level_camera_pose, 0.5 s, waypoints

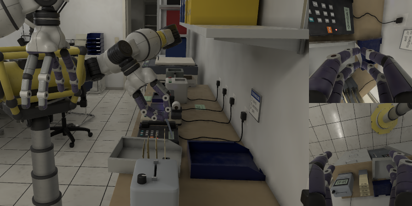R -358 262 1029, 0 100 0, 19 0 98, 202, tips 29 -117 235, 29 116 235, -29 116 235, -29 -116 235. L 45 417 1306, 58 81 -3, 81 -58 -9, 0, tips 30 12 236, 29 -13 236, -29 -11 236, -29 12 237. Camera 1442, 0 27 96, 100 -1 0
R410565507500600500519500598202t500500500i500500500m500500500r500500500 L511604576558581497581442491000t500500500i500500500m500500500r500500500

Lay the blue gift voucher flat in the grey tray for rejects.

R411565507500600500519500598202 L504626559555583495583444491000t500487495i500517493m500516493r500483493
